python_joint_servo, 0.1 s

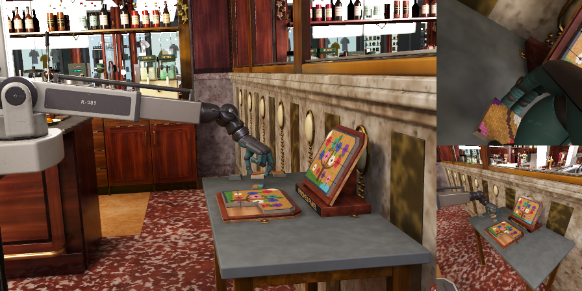R joints -7 81 183 -25 -52 46, 803 40 50, 0 2 -100, 88 -48 -1, 41, tips 15 16 122, 23 72 123, 6 72 123, -8 29 70, -16 30 61. Torso joints 597. Base. Camera 412 -1493 410, 16 97 -16, 99 -17 -4
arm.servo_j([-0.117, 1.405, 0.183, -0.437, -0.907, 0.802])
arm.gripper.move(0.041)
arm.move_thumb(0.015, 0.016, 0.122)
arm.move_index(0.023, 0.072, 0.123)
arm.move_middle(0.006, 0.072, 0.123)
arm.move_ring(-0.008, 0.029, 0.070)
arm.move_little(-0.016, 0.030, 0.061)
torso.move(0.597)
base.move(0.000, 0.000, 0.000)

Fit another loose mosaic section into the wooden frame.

arm.servo_j([0.011, 1.405, 0.155, -0.097, -0.779, 0.244])
arm.gripper.move(0.026)
arm.move_thumb(0.016, 0.036, 0.118)
arm.move_index(0.022, 0.062, 0.121)
arm.move_middle(0.006, 0.062, 0.120)
arm.move_ring(-0.008, 0.028, 0.066)
arm.move_little(-0.016, 0.030, 0.058)
